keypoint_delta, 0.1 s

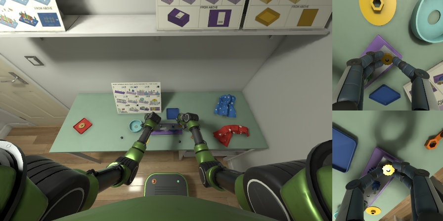R 122 921 437, -1 100 0, 61 0 -79, 18, tips 0 -18 145, 12 17 146, -12 17 147. L -125 921 433, 0 100 -1, -62 1 78, 18, tips 0 19 145, 12 -17 146, -12 -16 146. Base. Head 0 57. Camera 1795, 0 84 54, 100 0 0

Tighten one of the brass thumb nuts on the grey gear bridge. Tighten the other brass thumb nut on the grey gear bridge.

R500500500510500492491500514t500511496i500491498m500490497 L500500500510499491490500513t500487495i500509497m500508497 B500500500
